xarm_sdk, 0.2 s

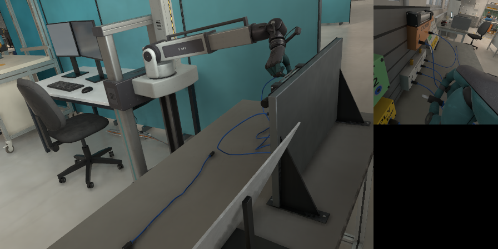R 809 17 202, 46 0 -89, 0 -100 0, 0, tips 18 36 104, 20 58 103, 7 32 70, -8 29 64, -17 31 57. Base. Camera 1387 -1028 592, -69 59 -42, 69 70 -15
arm.set_servo_cartesian([809.2, 17.4, 202.1, 179.7, -27.6, 0.4])
arm.set_gripper_position(0)
arm.move_thumb(18.3, 36.2, 104.1)
arm.move_index(20.1, 57.8, 103.3)
arm.move_middle(6.8, 32.2, 69.9)
arm.move_ring(-7.6, 29.0, 64.4)
arm.move_little(-16.7, 30.6, 56.7)
base.move(0.0, 0.0, 0.0)

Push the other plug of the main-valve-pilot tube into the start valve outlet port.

arm.set_servo_cartesian([844.9, 32.9, 200.2, 180.1, -28.2, 6.7])
arm.set_gripper_position(2)
arm.move_thumb(18.4, 42.0, 100.0)
arm.move_index(20.9, 50.1, 98.7)
arm.move_middle(6.8, 32.2, 69.8)
arm.move_ring(-7.9, 29.3, 63.1)
arm.move_little(-16.6, 30.6, 58.3)
